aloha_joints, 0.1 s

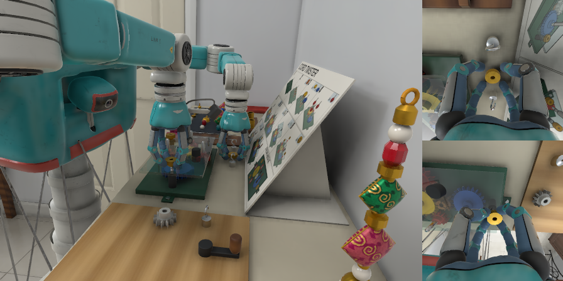R joints 96 49 -79 118 98 -82 -149, 378 -115 78, 0 0 -100, -55 -84 0, 19, tips 0 -14 122, 18 0 123, 0 18 123, -14 0 122. L joints 85 40 -76 96 -92 85 127, 469 109 14, 0 0 -100, 59 81 0, 39, tips 0 27 123, 26 0 123, 0 -26 123, -26 0 123. Torso joints 335. Base. Camera 595 -604 314, -24 91 -34, 96 27 3
[1.483, 0.697, -1.323, 1.670, -1.611, 1.485, 2.213, 0.31, 0.000, 0.027, 0.123, 0.026, 0.000, 0.123, 0.000, -0.026, 0.123, -0.026, 0.000, 0.123, 1.678, 0.860, -1.383, 2.062, 1.707, -1.436, -2.597, 0.15, 0.000, -0.014, 0.122, 0.018, 0.000, 0.123, 0.000, 0.018, 0.123, -0.014, 0.000, 0.122, 0.335, 0.000, 0.000, 0.000]

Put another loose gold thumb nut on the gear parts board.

[1.484, 0.697, -1.323, 1.670, -1.611, 1.486, 2.214, 0.31, 0.000, 0.026, 0.123, 0.026, 0.000, 0.123, 0.000, -0.026, 0.123, -0.026, 0.000, 0.123, 1.671, 0.861, -1.369, 2.064, 1.707, -1.448, -2.754, 0.03, 0.001, 0.007, 0.109, -0.019, 0.002, 0.095, 0.003, -0.017, 0.096, 0.017, 0.002, 0.098, 0.335, 0.000, 0.000, 0.000]
